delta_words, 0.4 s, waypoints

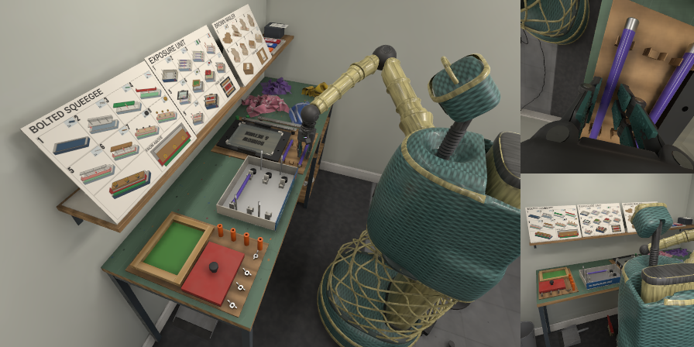R 245 901 1149, 0 100 0, -94 0 34, 30. Camera 937, 1 68 74, 100 -2 0

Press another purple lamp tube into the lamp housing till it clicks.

R down 1 tipaway 0 close 30
